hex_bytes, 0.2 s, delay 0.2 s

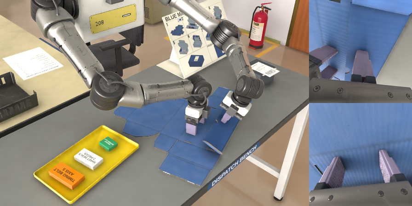R 143 813 994, 0 100 0, 49 0 87, 70. L 258 792 1009, -35 92 19, 80 39 -45, 0. Base. Camera 1648, -1 58 81, 100 2 0

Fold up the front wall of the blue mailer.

8177D07338008008004167FF80D800800800800FFF800800800
